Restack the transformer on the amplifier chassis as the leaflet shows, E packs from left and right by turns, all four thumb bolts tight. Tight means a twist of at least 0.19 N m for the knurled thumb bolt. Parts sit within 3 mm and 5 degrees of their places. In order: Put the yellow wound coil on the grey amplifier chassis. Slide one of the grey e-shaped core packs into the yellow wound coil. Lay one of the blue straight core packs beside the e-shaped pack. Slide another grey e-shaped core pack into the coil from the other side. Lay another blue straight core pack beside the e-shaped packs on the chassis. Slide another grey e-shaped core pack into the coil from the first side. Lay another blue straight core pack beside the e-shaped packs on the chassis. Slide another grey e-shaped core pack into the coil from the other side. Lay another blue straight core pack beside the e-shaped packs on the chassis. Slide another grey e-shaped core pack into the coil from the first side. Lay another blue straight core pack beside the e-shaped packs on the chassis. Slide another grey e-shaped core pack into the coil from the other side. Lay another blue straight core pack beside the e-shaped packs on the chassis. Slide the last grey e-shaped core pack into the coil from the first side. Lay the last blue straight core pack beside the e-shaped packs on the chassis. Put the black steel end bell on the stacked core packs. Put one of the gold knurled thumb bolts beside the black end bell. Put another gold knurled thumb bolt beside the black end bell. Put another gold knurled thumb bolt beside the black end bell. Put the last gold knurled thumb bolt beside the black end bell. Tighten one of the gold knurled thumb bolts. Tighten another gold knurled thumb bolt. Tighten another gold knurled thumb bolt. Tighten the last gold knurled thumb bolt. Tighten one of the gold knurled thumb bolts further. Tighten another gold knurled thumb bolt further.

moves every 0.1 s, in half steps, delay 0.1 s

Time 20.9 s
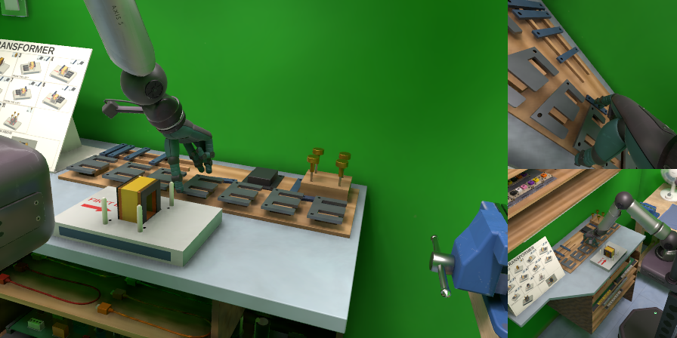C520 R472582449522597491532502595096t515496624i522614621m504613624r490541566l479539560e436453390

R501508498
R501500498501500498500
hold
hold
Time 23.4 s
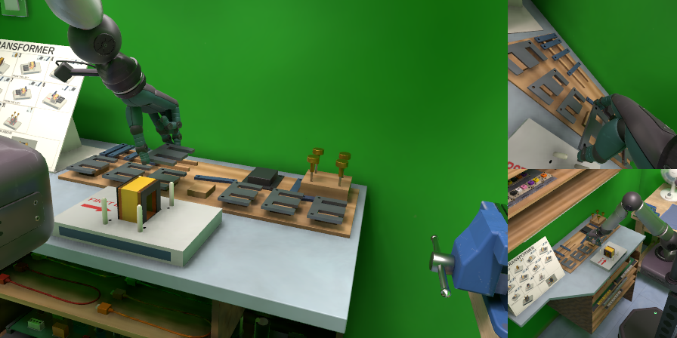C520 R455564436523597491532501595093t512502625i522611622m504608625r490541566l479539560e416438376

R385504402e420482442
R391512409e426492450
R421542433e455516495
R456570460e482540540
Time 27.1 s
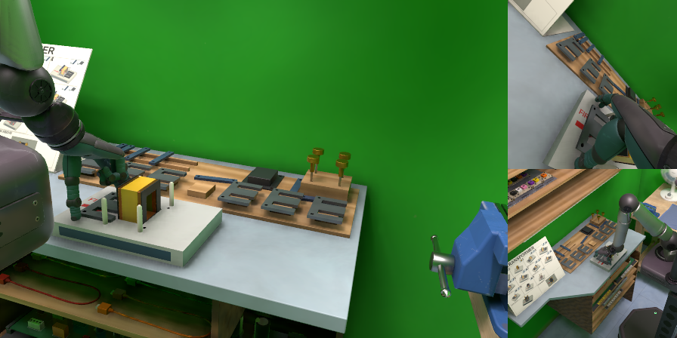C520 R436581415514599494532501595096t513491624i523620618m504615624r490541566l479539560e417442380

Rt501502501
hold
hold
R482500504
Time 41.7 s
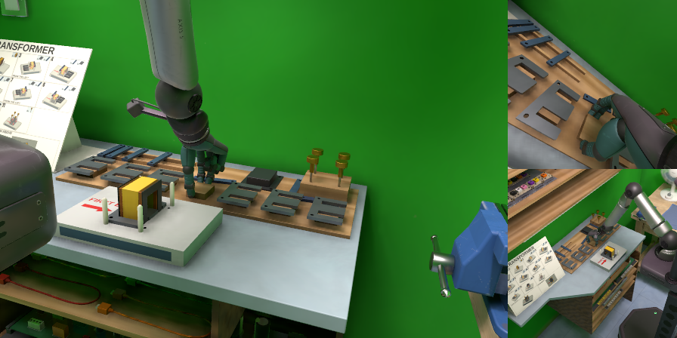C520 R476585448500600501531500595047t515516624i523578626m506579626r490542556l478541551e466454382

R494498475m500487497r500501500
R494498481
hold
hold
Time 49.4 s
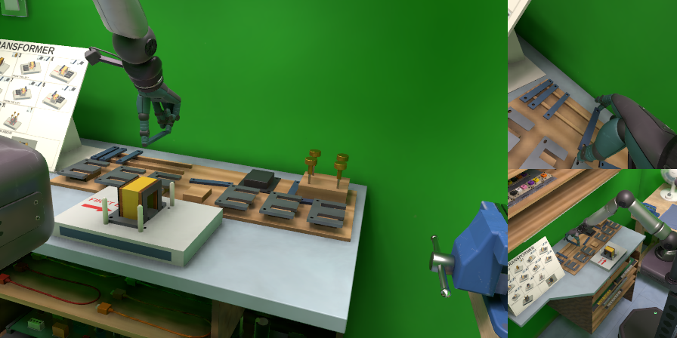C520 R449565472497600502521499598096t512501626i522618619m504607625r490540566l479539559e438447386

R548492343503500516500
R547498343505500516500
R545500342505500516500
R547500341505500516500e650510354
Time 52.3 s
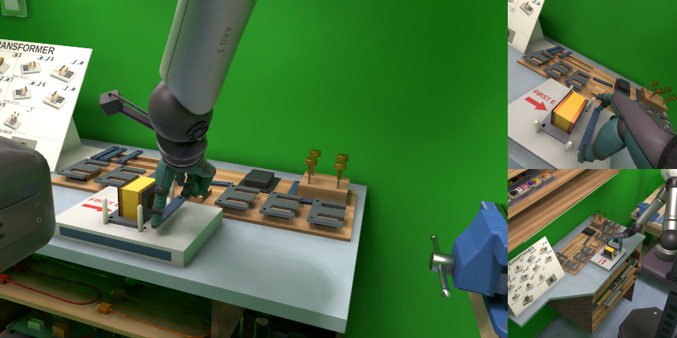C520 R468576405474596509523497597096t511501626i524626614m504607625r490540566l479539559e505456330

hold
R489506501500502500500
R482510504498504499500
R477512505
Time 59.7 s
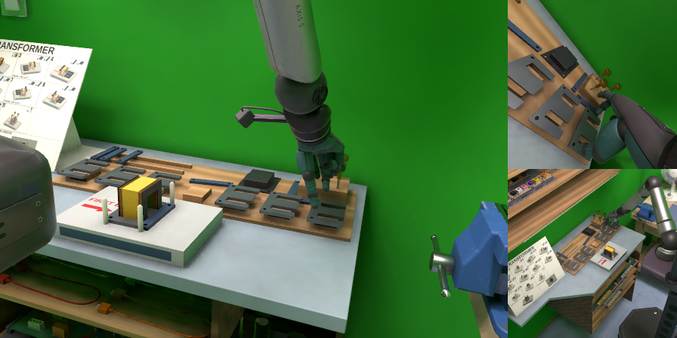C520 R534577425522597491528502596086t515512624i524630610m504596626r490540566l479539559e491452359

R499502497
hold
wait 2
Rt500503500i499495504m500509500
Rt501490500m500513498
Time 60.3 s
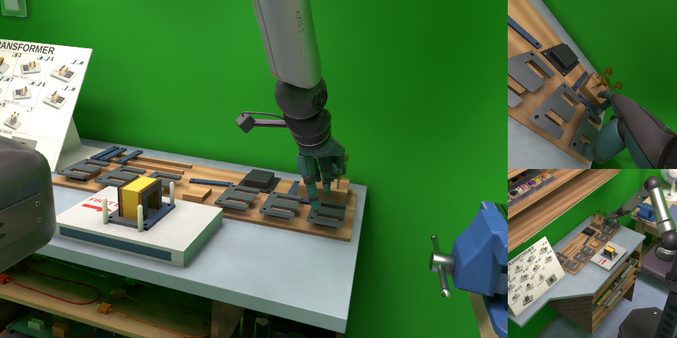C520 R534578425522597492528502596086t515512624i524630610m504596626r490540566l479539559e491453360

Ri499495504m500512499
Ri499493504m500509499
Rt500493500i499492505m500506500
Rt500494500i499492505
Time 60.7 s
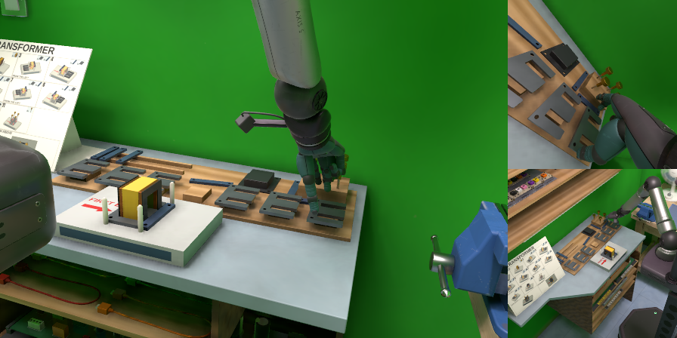C520 R534578425522597492528502596096t515503625i523624615m504610625r490540566l479539559e491453360

Rt500495500i500494504
Rt500497500i500496502
hold
hold
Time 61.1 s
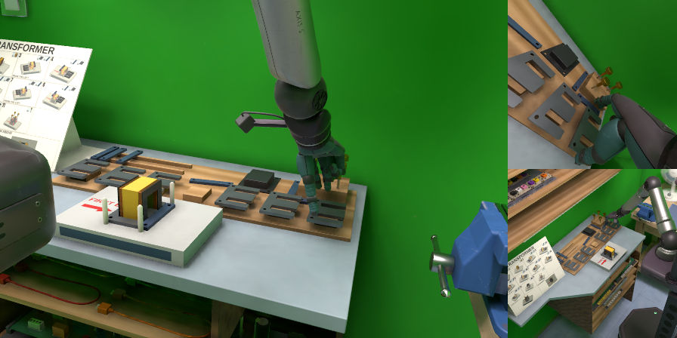C520 R534578425522597492528502596096t515497624i522614621m504613625r490540566l479539559e491453360

R498514499
R498528499500502500500
R499536497
R499530497501502498500
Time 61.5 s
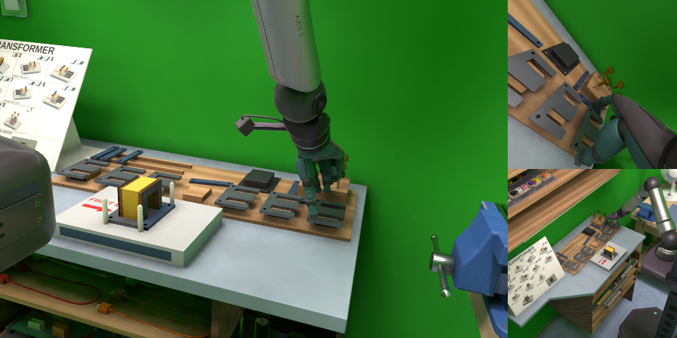C520 R534580425522597491528502596096t515496625i522612622m504613625r490540566l479539559e492455361

R499520497
R498508499
hold
hold
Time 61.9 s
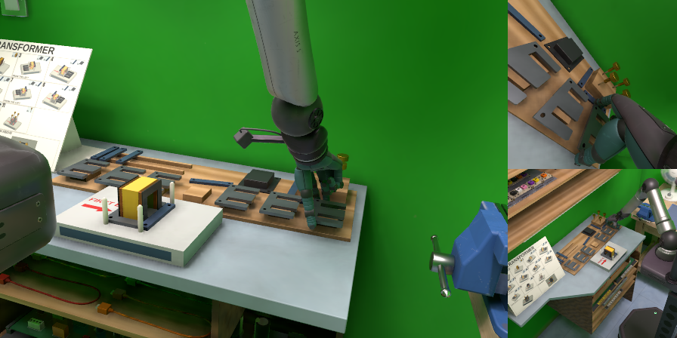C520 R534584425523597491529502596096t515496625i522612622m504613625r490540566l479539559e493458362

Rt500510500i499492503m500492501
Rt500514500i500496502m500486503
Rt500514499i500497501m500487502
Rt500521499i501500500m500488501
Rt499526498i500499500m500486501
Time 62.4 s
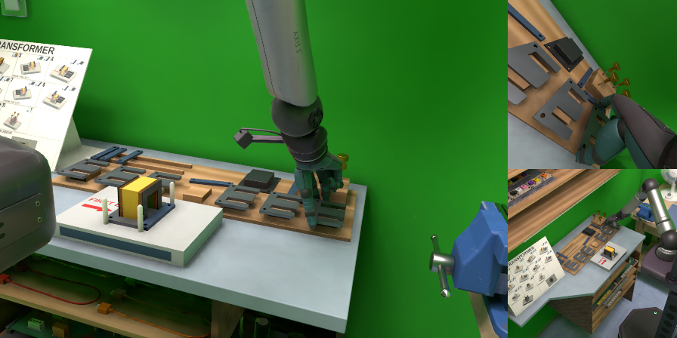C520 R534584425523597491529501596093t515500624i522610623m504607626r490540566l479539559e493458362

Rt498528499
Rt497524499
Rt497522500
Rt500528498
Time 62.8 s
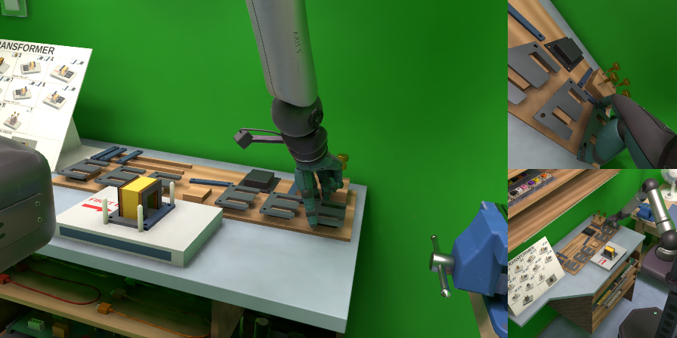C520 R534584425523597492529501596092t514503624i521612622m503608625r490540566l479539559e493458362

hold
hold
R497478497500502500500
R495456496500508500500
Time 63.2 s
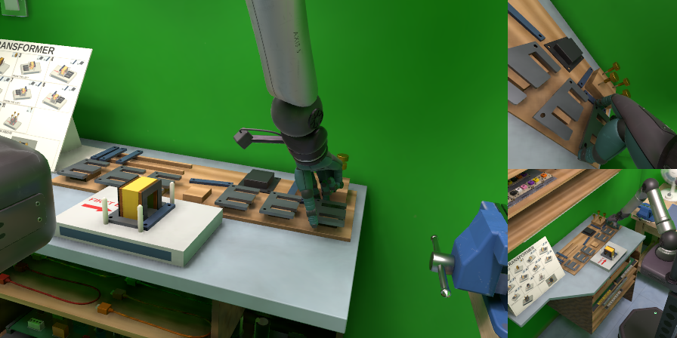C520 R534584425523597492529501596092t513503625i521612622m503609625r490540566l479539559e493458362

R483438494498528499500
R470434490498550499500
R459450490500564500500
R458472488500570500500
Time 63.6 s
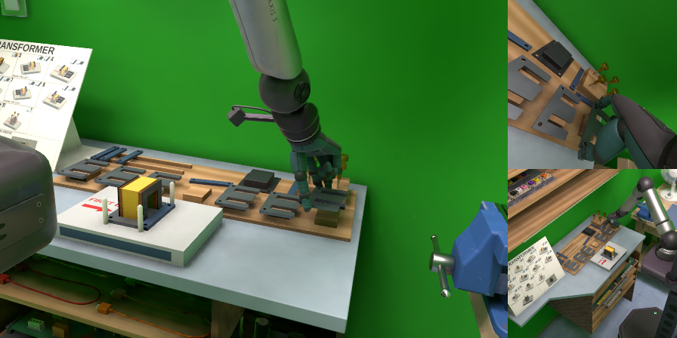C520 R531575424520597486547503588092t513504625i521612622m503609625r490540566l479539559e480450369

R461488485500572500500
R461494485499572497500
R462492487499570496500
R458492488499576496500
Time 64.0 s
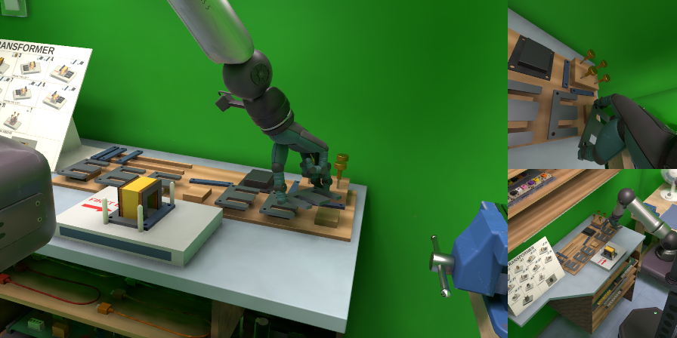C520 R523574420511597479580504559092t513504625i521612622m503609625r490540566l479539559e447453389

R454490487501584498500e322648552
R450492485501590498500
R448494480499594497500
R449496476499596497500
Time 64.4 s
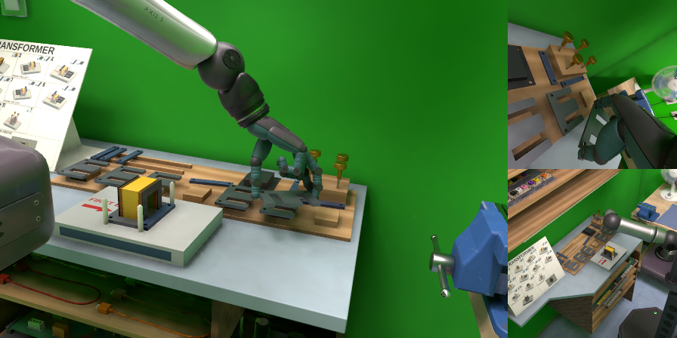C520 R514573418500597477599503512092t513504625i521612622m503610625r490540566l479539559e415476399

R449498475498598499500
R449498475498596499500
R450498473497596501500
R448498472497596501500e525528508
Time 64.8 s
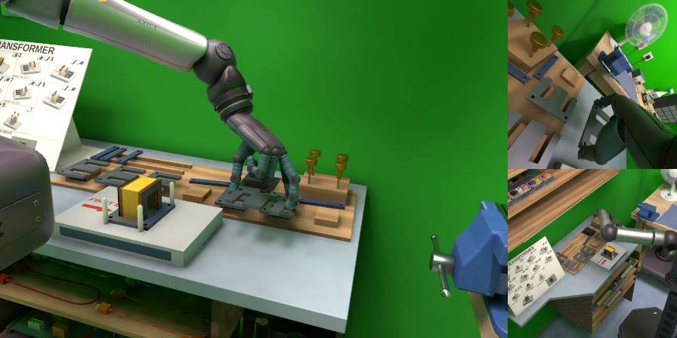C520 R504573415487597481589503455092t513504625i521612622m503610625r490540566l479539559e408491401

R448498472497596501500e534524511
R448498472497596501500
R446498471497596501500
R447500470499598502500
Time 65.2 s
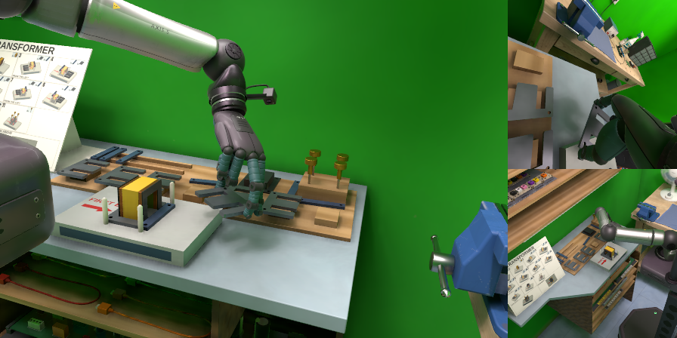C520 R494572411479597491549502413092t513504625i521612622m503610625r490540566l479539559e412495402

R446498471499596502500e534490505
R448500472499592502500e528488503
R451504475499584502500e520494503
R463514479499566502500
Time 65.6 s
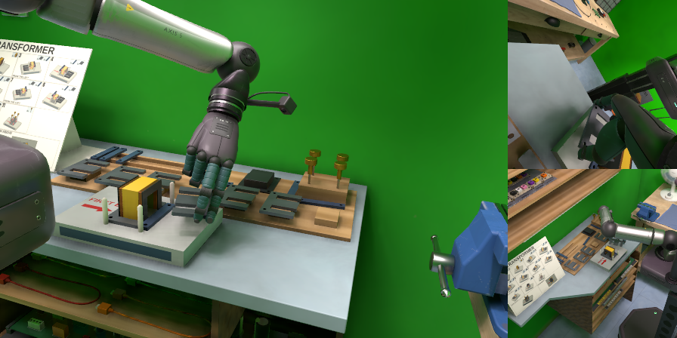C520 R485573407477597504494503400091t513504625i521612622m503610625r490540566l479539559e417493403

R475528485499542502500
R488530492499520502500
R497520495499508502500
R501506496
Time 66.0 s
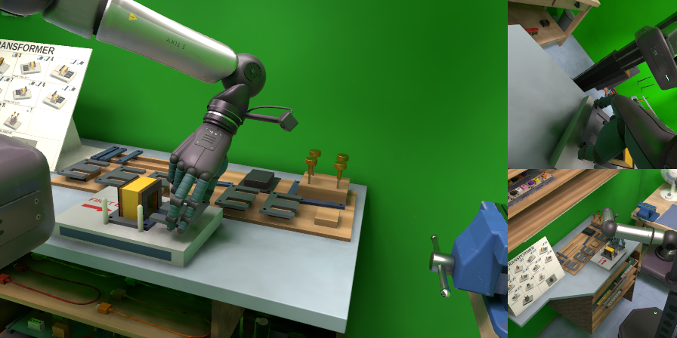C520 R480577405478597509469502405091t513504625i521612622m503610625r490540566l479539559e419493403

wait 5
R501498496
hold
hold
hold
R500500500499500497500
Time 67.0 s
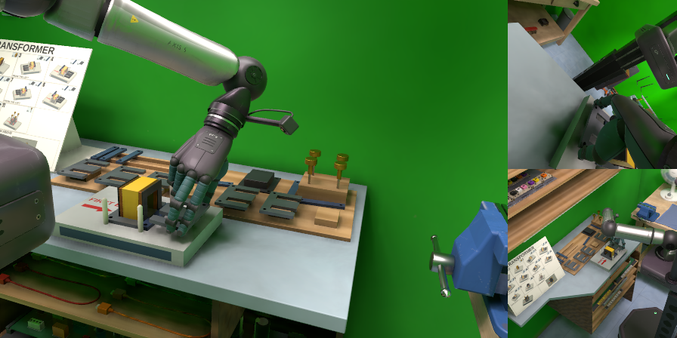C520 R481578405478597509469502405091t513504625i521612622m503610625r490540566l479539559e420494403

R497502501497502491500
R494504504496502488500
R491504503494502492500
R489502503
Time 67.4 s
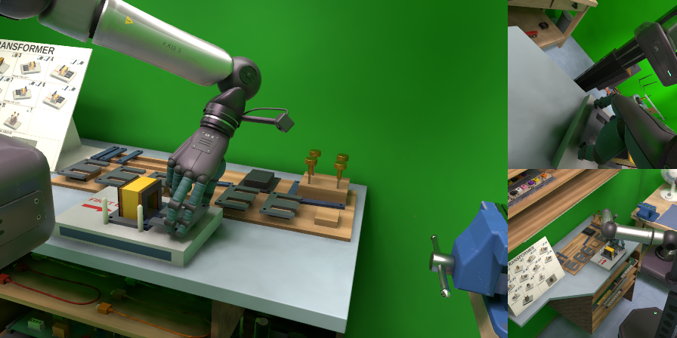C520 R480579406483598508468502405091t513504625i521612622m503610625r490540566l479539559e418494403

R489500501498500499500
R489498501
R489500503
R489500503501500498500
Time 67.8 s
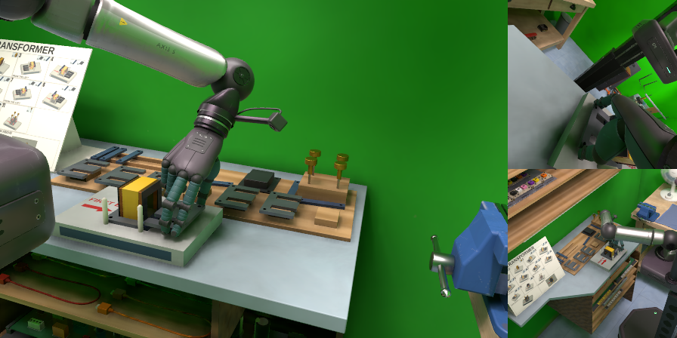C520 R478579406484599506468501405091t513504625i521612622m503610625r490540566l479539559e416495403

R489502503
R489500501
R489500501
R489500501
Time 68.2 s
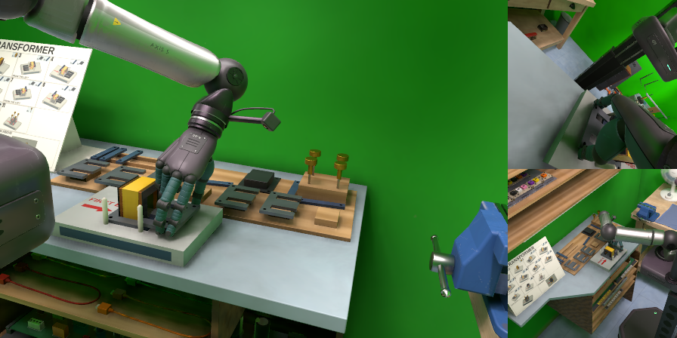C520 R476580407485599506468501405092t513504625i521612622m503610625r490540566l479539559e413495402

R489500503
R489498503
R489498503e488508498
R489498501e489506496
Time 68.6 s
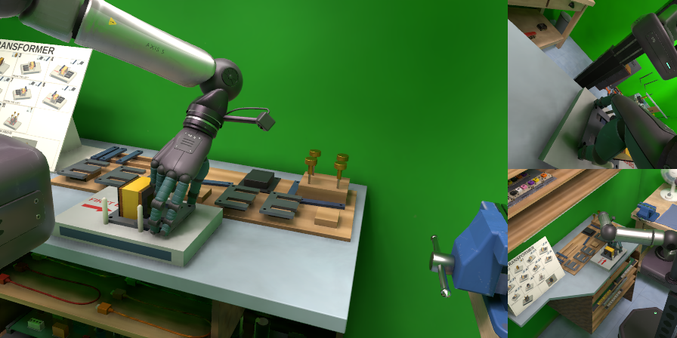C520 R473580408485599506468501405092t513504625i521612622m503610625r490540566l479539559e412494402

R489498501
R489498501
R489496503t502526498i500494502m500487501
R491498501
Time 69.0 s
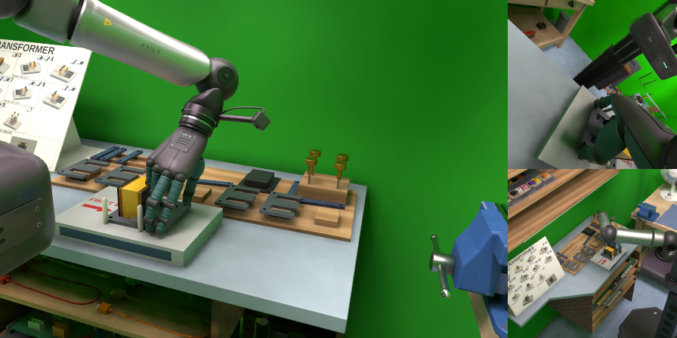C520 R471580409485599506468501405092t513504625i521612622m503610625r490540566l479539559e410495402

Rt501526498
Rt499526498i500495502m501486502
Rt498526498
Rt497526498
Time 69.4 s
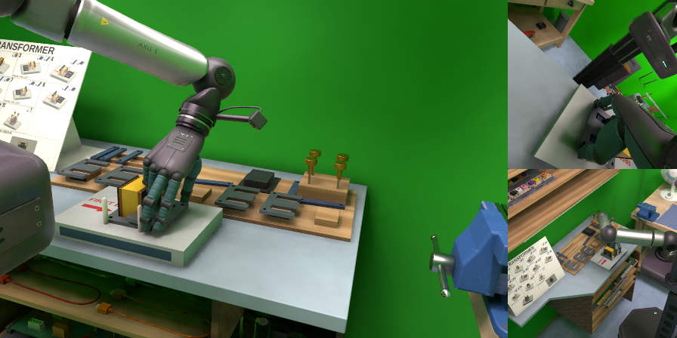C520 R470580409485599506468501405091t514505625i521611622m503610625r490540566l479539559e409495401

Rt501520500i500496502m500491502
Rt499493500i501507497m500510498
Rt502487499m500512496
Rt503485498i502508496m500513495
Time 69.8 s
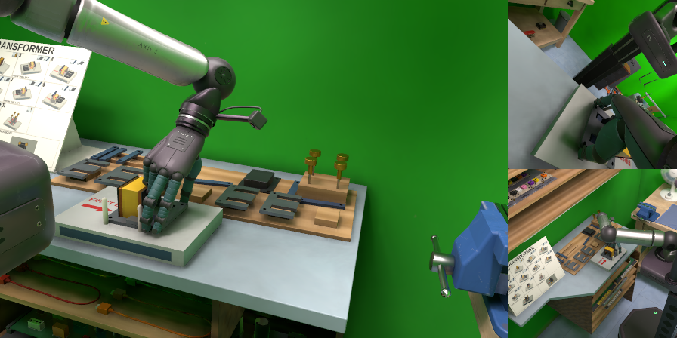C520 R471580409485599506468501405096t512502625i522614621m503614625r490540566l479539559e409495401

R501500496t502484497i501506497m500504499
Rt499493498i500503498m500497501
Rt498499499i499500500m500495502
Rm500496501
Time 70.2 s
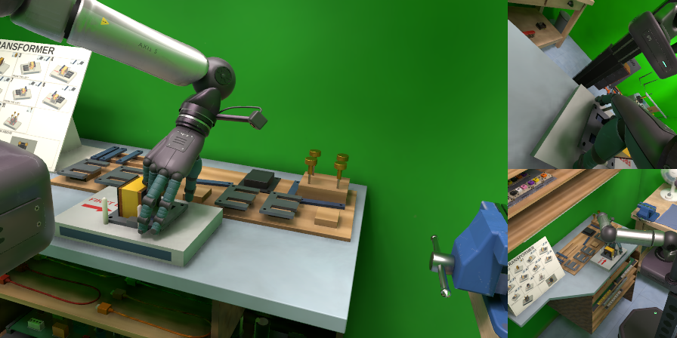C520 R471580409485599506468501405096t514487622i523619618m503620622r490540566l479539559e409495401

R501500498t499502501m500498501
Rt500503501
Rt500502501
Rt500501500
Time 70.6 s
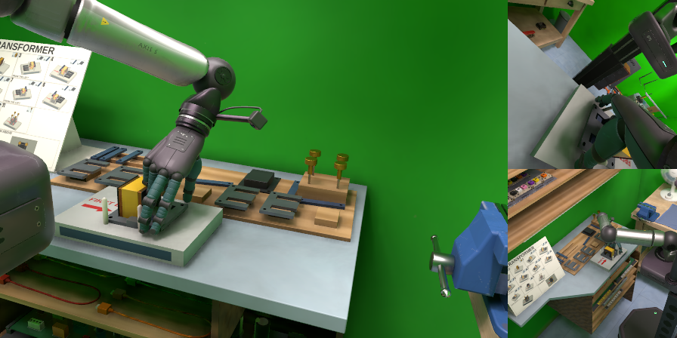C520 R470580409485599506468501405096t513491623i522619618m503617624r490540566l479539559e409495401

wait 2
R522500491
R541500484500498500500
R545498486504484508500
R534496492508470515500t501501500
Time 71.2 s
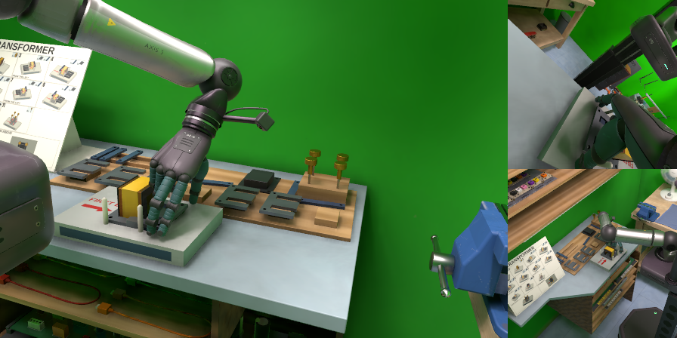C520 R475580407485599506469501405096t512490623i522619618m503617624r490540566l479539559e412495402

R518496498508474515500t501502501
R508498496504486508500t502504501m500501500
Rt502505501
R501498498t501505501i501501500
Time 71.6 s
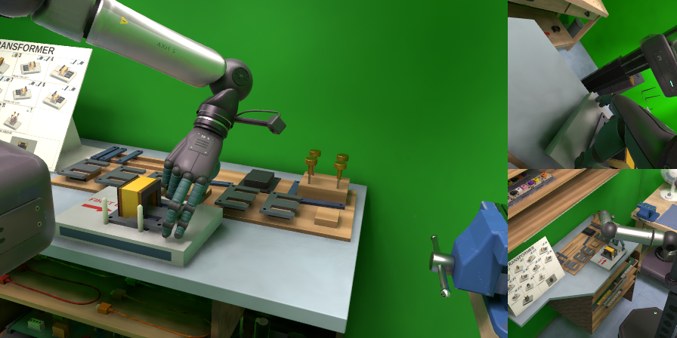C520 R477580407476597507481502402096t514493624i522619618m503618624r490540566l479539559e416494403

hold
Rt500510500m501492501
Rt500519500m500488503
Ri500502499m500488503
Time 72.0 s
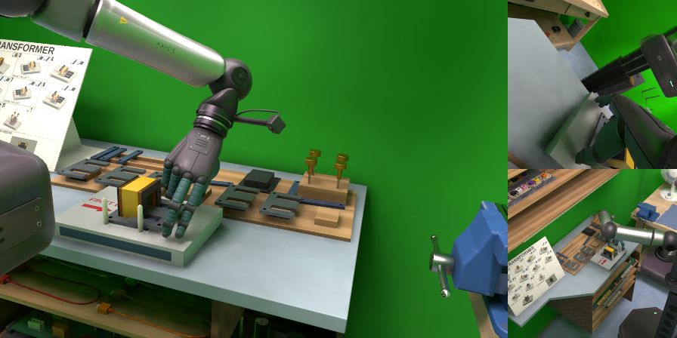C520 R477580407477597507482502402096t515501625i523618619m504614624r490540566l479539559e416494403

Rm500490501
hold
Rm500496499
Rm500497499
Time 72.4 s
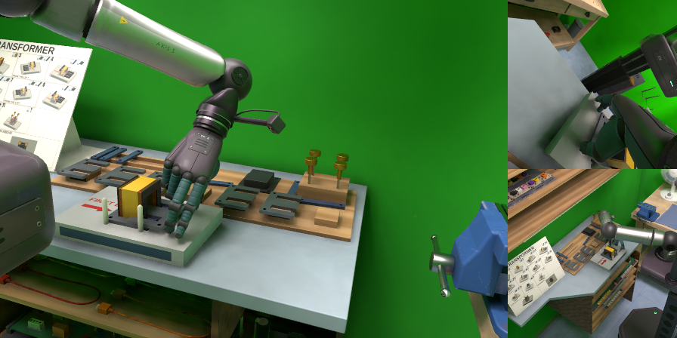C520 R477580407477597507481502402081t515515624i523620618m504601626r490540566l479539559e416494403

hold
Rm500499500
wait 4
R496500499
R489500501e490506499
R484500503
R482498504
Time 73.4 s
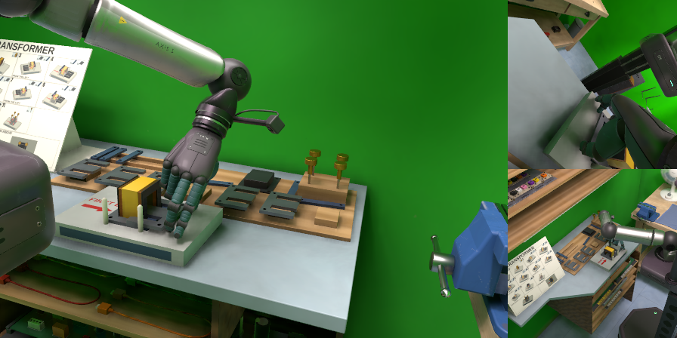C520 R477580407477597507481502402080t515515624i523620618m504600625r490540566l479539559e415494403

R480498504
R480498504
R482498502
R484498503
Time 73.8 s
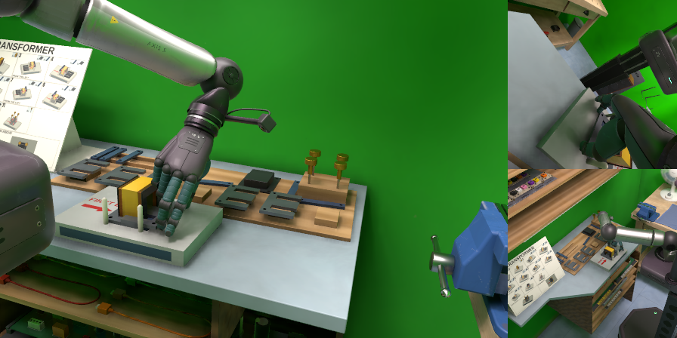C520 R473580409477597507481502402080t515515624i523620618m504600625r490540566l479539559e412494402

R487498502500502500500
R489498501
hold
hold
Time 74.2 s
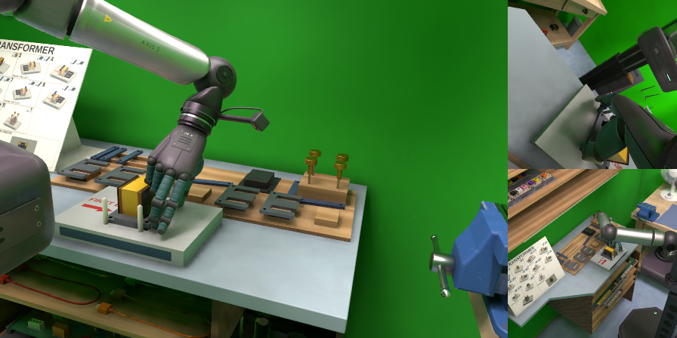C520 R470579409477597507481502402080t515515624i523620618m504600625r490540566l479539559e410493401

hold
R510482495t500482500i501478508m502495500
R516462495500496500500t501471498i501486507m502507500
R508436507501484498500t501475498e487474494
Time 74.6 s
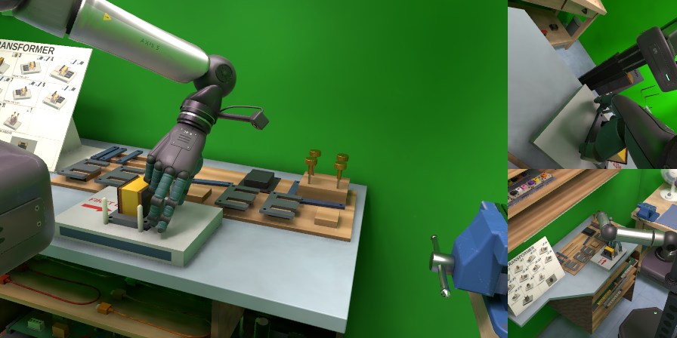C520 R471578409477597507481502402082t515506625i524609623m505598625r490540566l479539559e410493401

R491428527503466499500t500487498e463472485
R471444554504438495500e439484480
R459472573504418493500e428500476
R450492585503406492500
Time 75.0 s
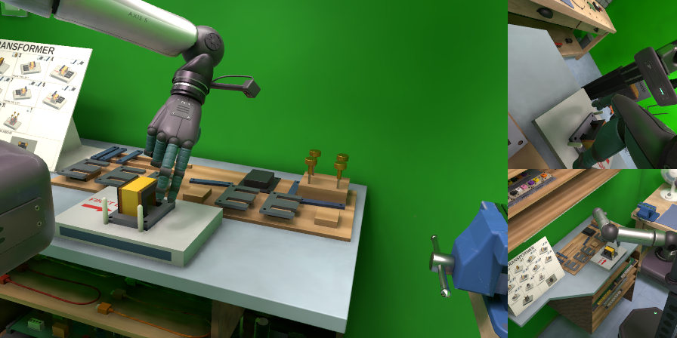C520 R469567415477597503506504400096t515487623i524605625m506607625r490540566l479539559e405488399

R449498588503402492500
R449498588505400491500
R449498588507400492500e426514463
R447498588507400492500
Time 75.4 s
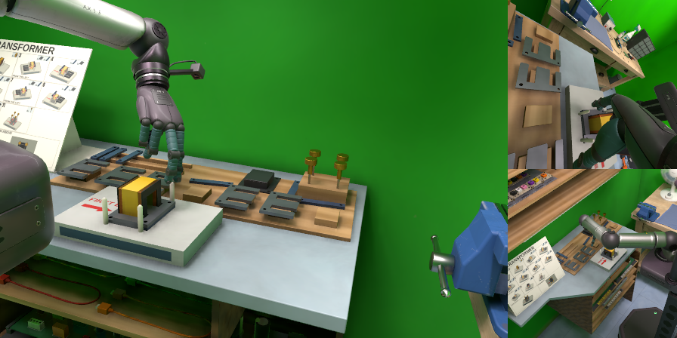C520 R460567431484598492563504422096t515487623i524605625m506607625r490540566l479539559e392489394

R447498588506402494500
R448498586506402494500
R449498584508402496500
R449498584509400499500e462486468
